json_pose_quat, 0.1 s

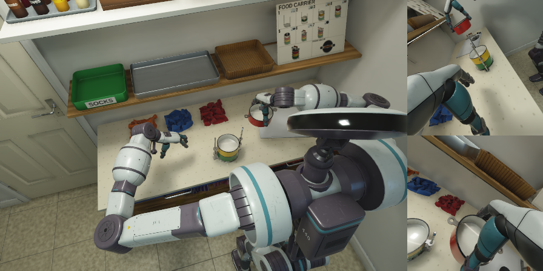R 562 -103 1074, 0 0 -100, 100 -1 0, 119, tips 21 -17 151, 30 134 152, 6 127 155. L 542 387 951, 0 1 -100, -25 97 1, 119, tips 21 14 152, 30 -130 154, 6 -130 154. Base. Camera -160 389 2036, 56 -14 -81, -27 -96 -2
{"right": {"position": [0.562, -0.103, 1.074], "rotation": [0.000, 0.710, 0.704, -0.001], "gripper": 0.119, "thumb": [0.021, -0.017, 0.151], "index": [0.030, 0.134, 0.152], "middle": [0.006, 0.127, 0.155]}, "left": {"position": [0.542, 0.387, 0.951], "rotation": [0.001, 0.127, -0.992, -0.004], "gripper": 0.119, "thumb": [0.021, 0.014, 0.152], "index": [0.030, -0.130, 0.154], "middle": [0.006, -0.130, 0.154]}, "base": [0.000, 0.000, 0.000]}

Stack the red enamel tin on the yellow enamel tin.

{"right": {"position": [0.552, -0.063, 1.083], "rotation": [0.000, 0.696, 0.718, -0.002], "gripper": 0.112, "thumb": [0.022, 0.004, 0.156], "index": [0.029, 0.117, 0.157], "middle": [0.006, 0.122, 0.155]}}
